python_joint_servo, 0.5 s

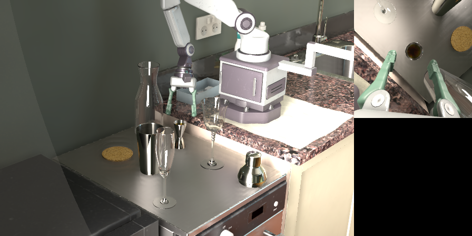R joints 38 56 144 -40 -36 -32, 275 -112 123, 35 20 -92, 50 -87 -1, 75. Camera 1738 1025 899, -72 -57 -40, -62 78 1
arm.servo_j([0.663, 0.982, 2.505, -0.694, -0.623, -0.554])
arm.gripper.move(0.075)

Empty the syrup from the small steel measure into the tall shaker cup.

arm.servo_j([0.599, 1.200, 2.361, -0.601, -0.697, -0.597])
